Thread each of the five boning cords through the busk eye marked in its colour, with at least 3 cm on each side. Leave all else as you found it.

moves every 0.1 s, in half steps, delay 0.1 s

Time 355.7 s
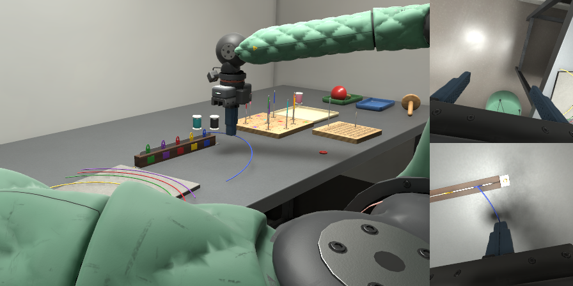C516 R510587570499600500565501576000e626512520 L380559453500600500572500570110e388521327

R489500503507494504500
R480504509513490510500
R470508514518484513500
R463508517520482517500
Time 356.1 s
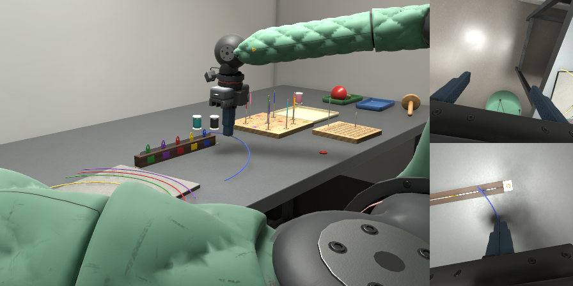C516 R505589573493599507559498581000e626513521 L380559453500600500572500570110e388521327

R461504518522480518500
R462500516522480518500
R463496515522482518500
R473492509515486514500
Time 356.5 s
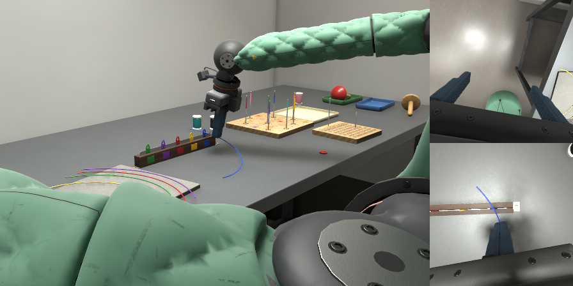C516 R498590576481596518549493587000e627515521 L380559453500600500572500570110e388521327

R485492505509492508500
hold
hold
hold
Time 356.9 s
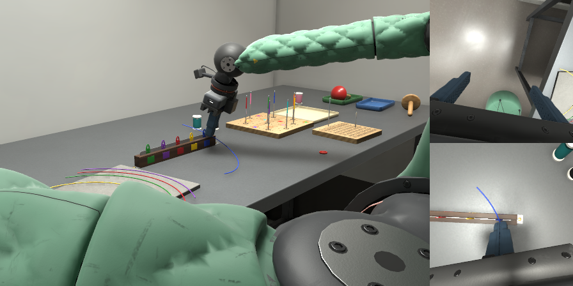C516 R495589577475594523545491589000e627516521 L380559453500600500572500570110e388521327

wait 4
R502496497502500501513
Re482498503
R501496498500500500500
hold
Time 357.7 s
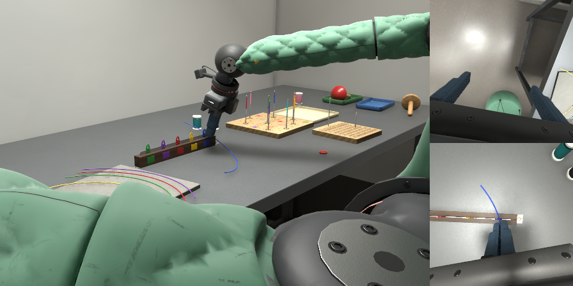C516 R496589577474594523545491589013e628515521 L380559453500600500572500570110e388520327

hold
hold
R504474486
R501456472
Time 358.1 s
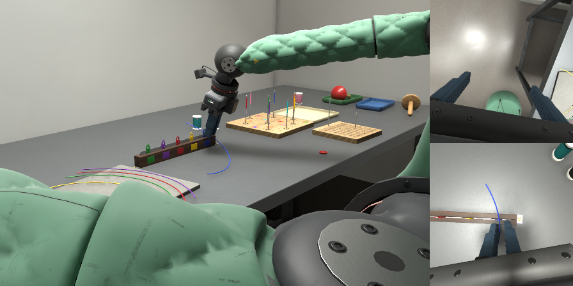C516 R496589577475594523545491589013e628514521 L380559453500600500572500570110e388520327

R478452449499496497500
R449468426499492494500
R429484414496486491500e422476504
R421496411495480490500e408480504 L498500499
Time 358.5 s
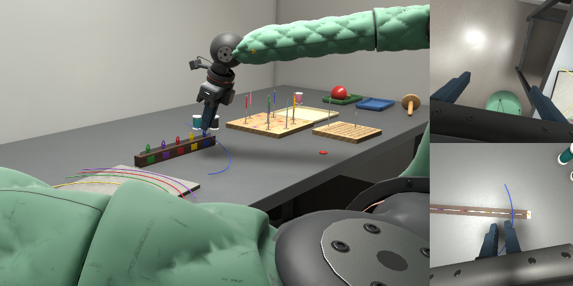C516 R489582566476595521542490590013e622510520 L380559453500600500572500570110e388521327

R419498410493478489500e402484503 L499498497
R423500412496478488500e400490502
R423498412496478488500e397492499
R422498414493478489500e393498497 L502496497
